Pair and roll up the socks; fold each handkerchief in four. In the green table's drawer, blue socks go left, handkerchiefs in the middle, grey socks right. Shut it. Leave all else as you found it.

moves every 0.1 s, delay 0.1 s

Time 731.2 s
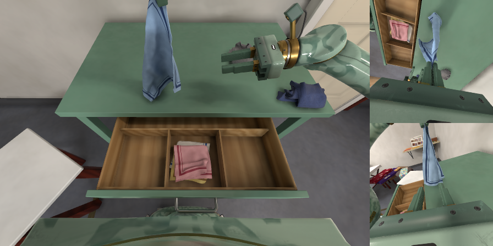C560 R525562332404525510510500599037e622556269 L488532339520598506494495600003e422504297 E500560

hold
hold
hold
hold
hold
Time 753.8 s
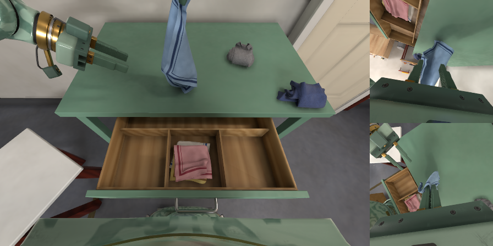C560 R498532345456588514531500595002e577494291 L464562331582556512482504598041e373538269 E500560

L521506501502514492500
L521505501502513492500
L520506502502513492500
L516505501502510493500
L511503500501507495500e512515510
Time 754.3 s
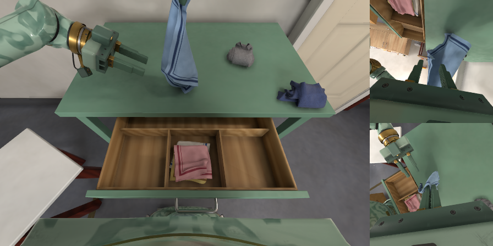C560 R498532345456588514531500595002e577494291 L475565332590544492508501600041e381546279 E500560

L506501500501504498500
hold
hold
hold
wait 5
L506502499
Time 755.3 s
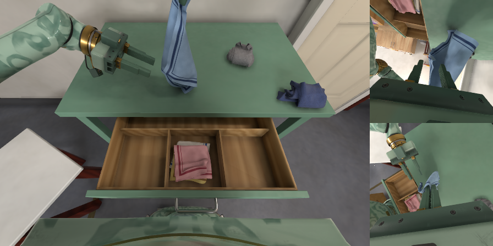C560 R498533345456588514531500595002e577494291 L477566332590541488513500599041e383549280 E500560

L513505498e507511504
L521509497
L525511496
L522509496
L516506497
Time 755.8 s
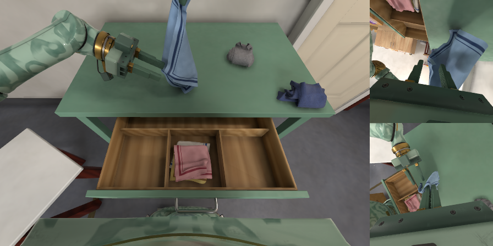C560 R498533345456588514531500595002e577494291 L486570331590541488513500599041e388554284 E500560

L508503499
hold
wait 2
L500499499
hold
hold
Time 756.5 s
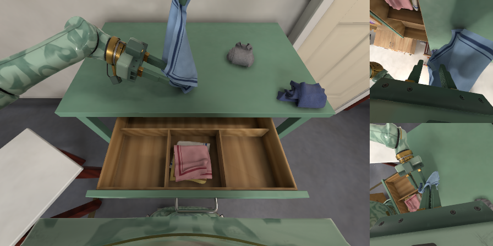C560 R498533345456588514531500595002e577494291 L489572331590541488513500599041e389554284 E500560

hold
hold
L500499499500500500486
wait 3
L500500500500500500487
hold
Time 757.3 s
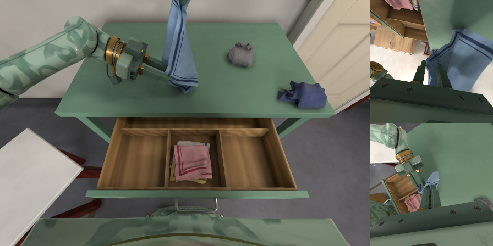C560 R498533345456588514531500595002e577494291 L489571331590541488513500599014e389554284 E500560

hold
hold
L500499499500500500493
L500499499500500500493
L500499499500500500495
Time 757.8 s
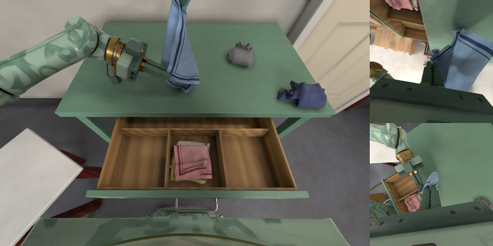C560 R498533345456588514531500595002e577494291 L489572331590541488513500599003e389554284 E500560

hold
hold
hold
hold
hold
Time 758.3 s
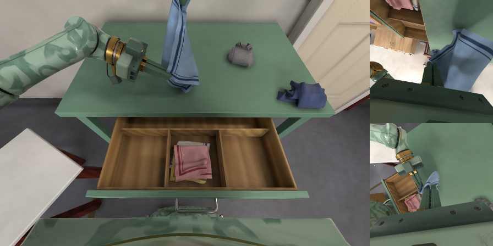C560 R498533345456588514531500595002e577494291 L489572331590541488513500599002e389554284 E500560

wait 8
R501500497500499499500 L496495499501500503500
R501501494500498497500 L491490498502499506500
R502500491501497494500 L485485497502498510500
R503501488501496493500 L480481496502498514500
R503501487501495492500 L478479496503498515500
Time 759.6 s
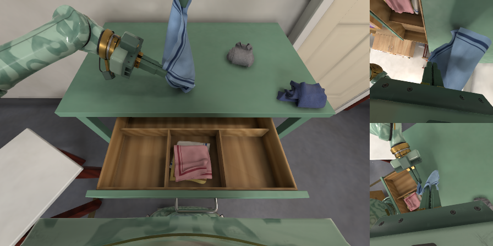C560 R498533342460591514528498596002e576491290 L484567330586551491511499599002e386546283 E500560

R504501487500495492500 L478479496503497516500
R503501488500495492500 L478478496503497515500
R503501488501495492500 L478478497503498515500
R503500487501496493500 L478479497503498515500e498469496
R503500488501496493500 L478478496503497516500e499469496
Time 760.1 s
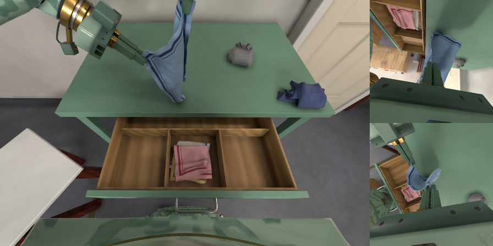C560 R500534336473595512518493598002e574487287 L472556328568573499506496600002e382530281 E500560

R503501487501495492500 L478477496503497516500e500472496
R503501488501495492500 L478478497502498515500
R503500488501495492500 L477477497502498515500
R503500488501495492500 L478477496503497515500
R503500488500495493500 L478477496503497516500
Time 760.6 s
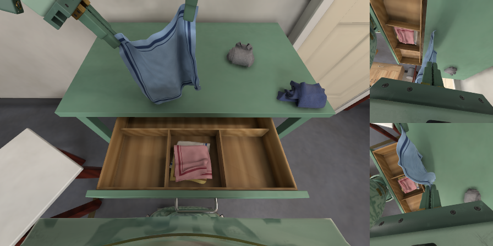C560 R501535330485598512509490599002e571483285 L460544327545589506503492600002e383517278 E500560

R502500488500495493500 L478478496503498515500
R502501490501496494500 L482482497502498512500
R502500492501498495500 L487487498501498509500
R501499496500499498500 L494493499
L498497499500500502500
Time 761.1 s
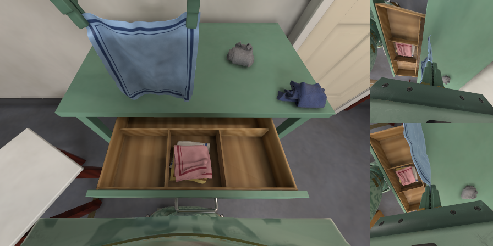C560 R502535325495599512501488599002e568481283 L450534325525596512500488599002e384508276 E500560

hold
hold
hold
hold
hold
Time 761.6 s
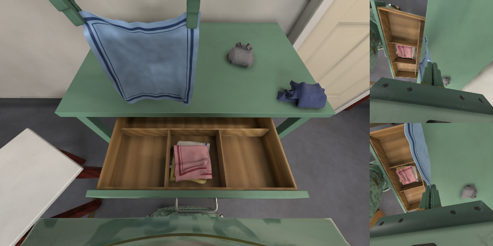C560 R502535325495599511501489599002e568481283 L450534325524596511501488599002e385508276 E500560

hold
hold
hold
hold
hold
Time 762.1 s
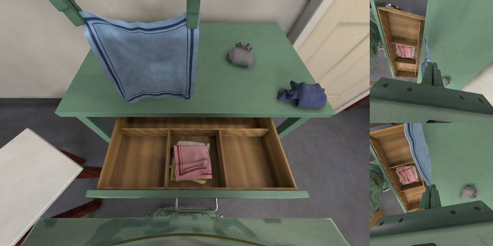C560 R502535325495599511501489599002e568481283 L450534325524596511501488599002e385508276 E500560

hold
hold
hold
hold
hold
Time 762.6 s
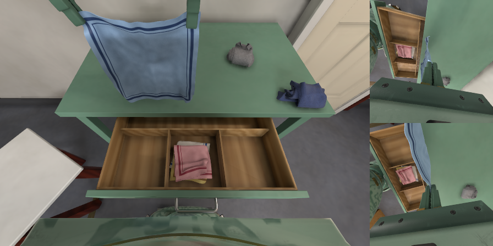C560 R502535325495599511501489599002e568481283 L450534325524596511501488599002e385508276 E500560

hold
hold
hold
hold
hold
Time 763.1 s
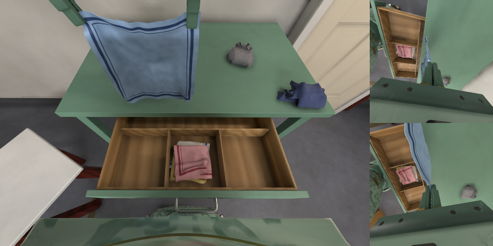C560 R502535325495599511501489599002e568481283 L450534325524596511501488599002e385508276 E500560

hold
hold
hold
hold
hold
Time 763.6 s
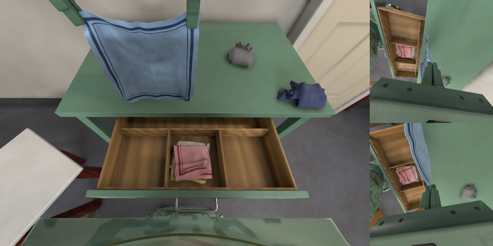C560 R502535325495599511501489599002e568481283 L450534325524596511501488599002e385508276 E500560

hold
hold
hold
R501505497501500499500 L500504498501500502500
R502511495501500498500 L499509496501499505500
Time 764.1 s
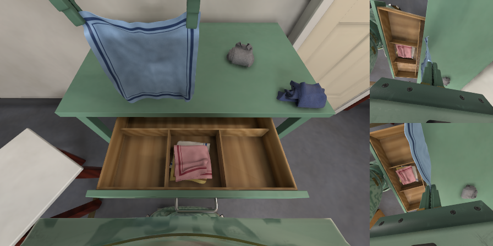C560 R502536325496599512501488599002e568481283 L450535325523597512501488599002e385508276 E500560

R503517495501500497500 L498513495501499508500
R503521496501500496500 L498516495501499510500
R502521498501500496500 L498517498501499509500
R501519502501500497500 L499517503502499507500
R500517509 L499517510
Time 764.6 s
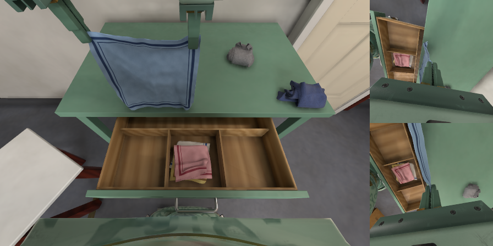C560 R503547324502599514500486599002e567483285 L449543324508599514501486599002e386508278 E500560

R501515515502500500500 L500516517502500501500
R501515518503500500500 L500515520
R500514517 L501513518503500500500
R500513517502500500500 L501513518
R500513518503500500500 L500514518503500500500
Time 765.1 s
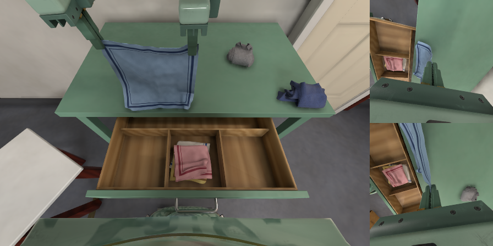C560 R504555333502599517501483599002e565488290 L449552334507598517501483599002e388513283 E500560

R500513518503500500500 L500513519503500500500
R500513518503499500500 L500513519503500500500
R500513518 L501513518503499500500
R500513518503500500500 L500514518503499500500
R500514517 L500514518503500500500
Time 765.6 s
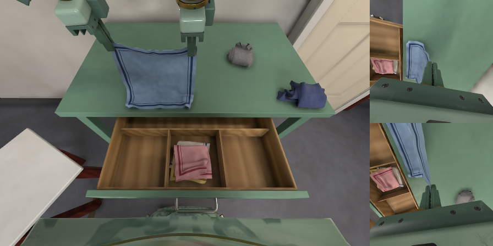C560 R504562343503598521500479598002e562494293 L449559345506598521500479598002e391519287 E500560

R500513517502500500500e494509505 L500514518
R500513517502500501500e494510506 L500514518502500499500
R500514517503500501500e493511507 L500514518503500499500
R500515517 L501514517503500500500
R500514516502500500500 L501515516
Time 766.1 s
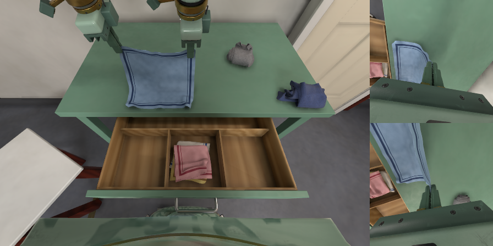C560 R504570353502597524501476597002e559500297 L449568355507597524501476597002e394525291 E500560

R500514517502500500500 L500515517502500500500
R500514516502500500500 L500514517503500500500
R501511513502500500500 L500512513
R501507509502499500500 L500508509502500500500
R500503504 L500503504
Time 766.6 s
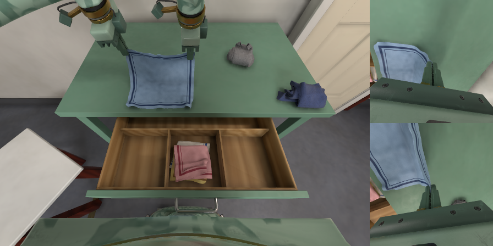C560 R504577361502596526500474596002e556507300 L449575363507596527501473596002e398530293 E500560

R499501500501500500500 L500500501
R500499499
hold
hold
hold
hold
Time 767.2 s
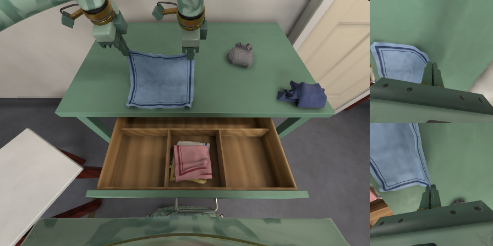C560 R504577361502596527501473596002e556507300 L449575363507596527501473596002e398530293 E500560

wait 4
R499504498498500500500 L499504497499500500500
R499510496496500500500 L499509495497500500500
R499514493495500500500 L499514491494500500500
R500515490494500500500 L499515486493500500500
R499513486493500500500 L498514481493500500500
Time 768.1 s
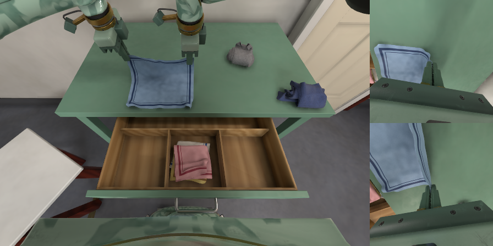C560 R503583358502598520501480598002e555510301 L449581359507598520501480598002e398532293 E500560

R499510482493500500500 L498511479493500500500e494499496
R499509480493500500500 L500510477493500500500
R500509480493500500500 L500510476493500500500
R500510480492500500500 L499511477492500500500
R499510480491500500500 L499512477490500500500
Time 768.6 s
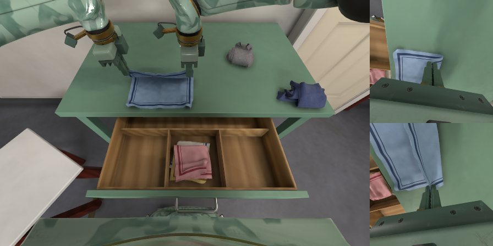C560 R503589349502600507501493600002e556512302 L448587348507599508501492600002e394533291 E500560

R499511480490500500500 L499512477489500500500
R500511480489500500500 L500512478489500500500
R500511480489500500500 L499512478489500500500
R500510481490500500500 L500511478490500500500
R500508484492500500500 L500509482492500501500
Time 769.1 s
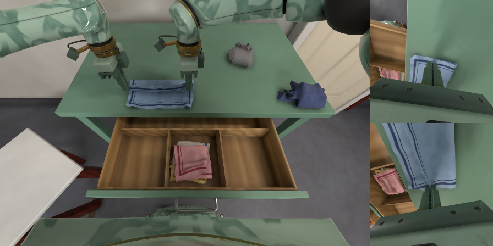C560 R503595338502599488501512599002e556517303 L448594336507599488501512599002e393535290 E500560

R500505488494500500500 L500506487494500501500
R500503493 L500503493496500500500
hold
R500499499 L500499499
hold
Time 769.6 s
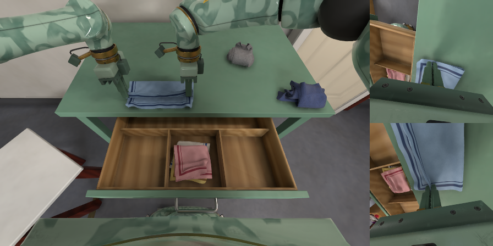C560 R502597335502598483501517598002e556518303 L448596333507598482501518598002e394535291 E500560

hold
R500499500499500500500
hold
hold
hold
R500500497503500500500 L500500498503500500500
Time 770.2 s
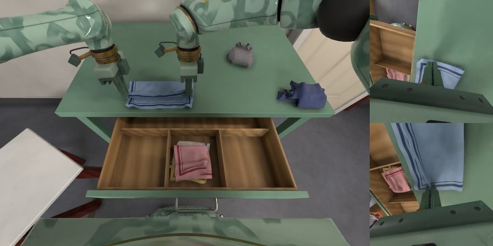C560 R502596335502598482501518598002e556519303 L448596333507598483501517598002e393535291 E500560

R500502495507500500500 L500501496506500500500
R500502493510500500500 L500502493510500500500
R500503492512500500500 L500503492513500500500
R500503492513500500500 L500503492513500500500
R500503493513500500500 L500503493513500499500
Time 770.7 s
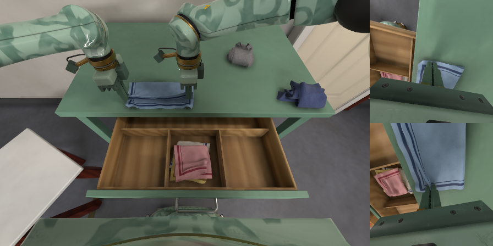C560 R502598333502600498501502600002e560514302 L448597330506600499501501600002e387537285 E500560

R500502494511500500500 L501502494511500499500
R500501495508500500500 L501501495508500500500
L500501498504500500500
R501501499501500500500 L500500499
hold
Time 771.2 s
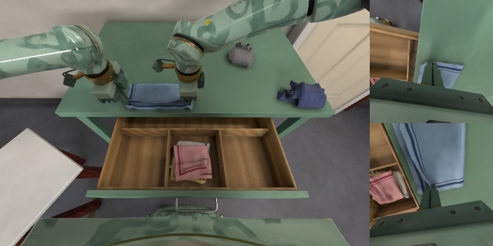C560 R502599331502599513501487599002e561510301 L448598328507599514501486599002e383538282 E500560

R500500499
hold
hold
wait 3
R500500499500500500528 L500499500501500500528
hold
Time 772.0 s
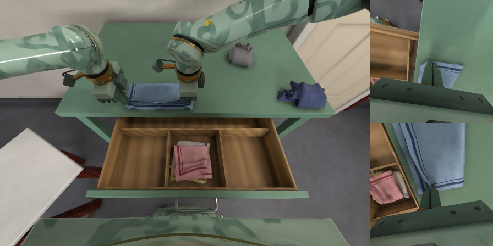C560 R502599331502599513501487599023e561510301 L448598328507599514501486599017e383538281 E500560

L500499499
hold
R500499499501500500526 L500499499500500500526
R500499497 L500499496
R500498493500500500500 L500498492
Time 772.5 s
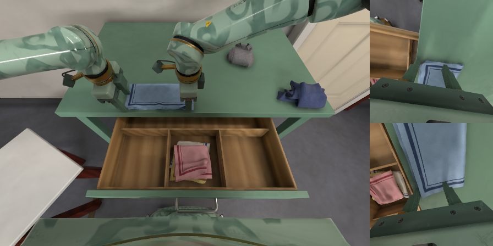C560 R502599330502599514501486599056e561510301 L448598328507599514501486599056e383538281 E500560

R500495489498500500500 L500496489498500500500
R500493487496500500500 L500494487496500500500
R500490488495500500500 L500490488495500500500
R501487490496500500500 L501487490495500500500
R501484493496500500500 L501484493496500500500
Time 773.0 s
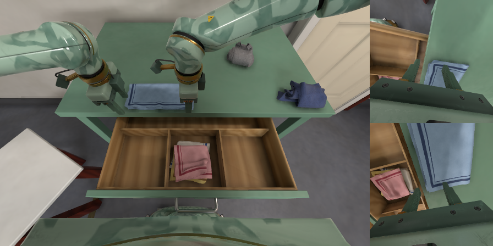C560 R502595324502600508501492600056e563507300 L448594322507599508500492600056e382535280 E500560

R500483496 L500483496
R500488498498500500500 L500488498498500500500
R500496498499500500500
hold
hold
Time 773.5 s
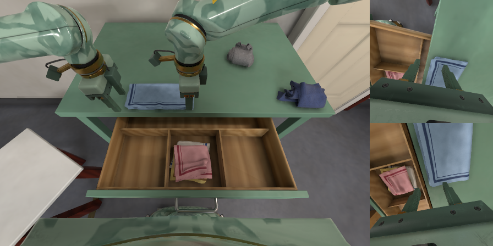C560 R502590323502600505501495600056e564505299 L448589321507600505500495600056e382533280 E500560

hold
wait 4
R500497502500497500500 L502497500501497500500
R500495506500493501500 L505495501501493499500
R500494509500489502500 L509493501501489497500
R501493511500485502500 L511492501501486496500
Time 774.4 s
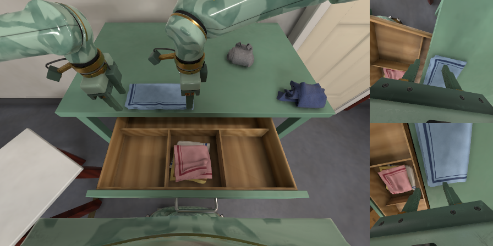C560 R502589325501600505494495600056e564505299 L449588321508599506493494600056e382532281 E500560

R500492512501484502500 L512492502502485496500
R500492512501484502500 L513492502502485495503
R499494511500484502500 L514493502502484495500
R499496511500484502500 L515495502501484496500e505494505
R499497511500485502500 L515497502501485496500e507493506
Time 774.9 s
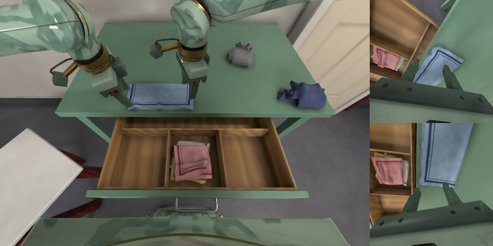C560 R502586331496600504465494593056e566506299 L456585322513598513465493593059e384530282 E500560

R499498511499485501500 L515498501502485496500
R498499510498485501500 L516499501502485496500
R497500510497486501500 L517499501502485495500
R497500511497486501500 L519500501502484495500
R496500511497485501500 L520500501501484496500
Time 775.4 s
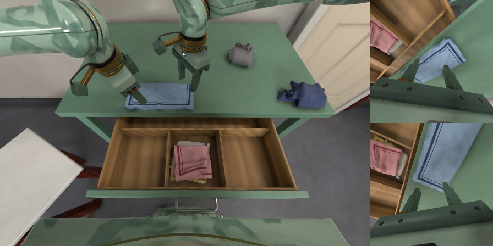C560 R501585338493600498438497579056e564511301 L466584324516596521436494577059e389527287 E500560

R495500511497485501500 L519500501501485496500
R495500511497486501500 L520501501502485496500
R495501509497486501500 L520501501502485496500
R496501508497486501500 L520501501501485496500
R497501507497485501500 L521501501501484496500
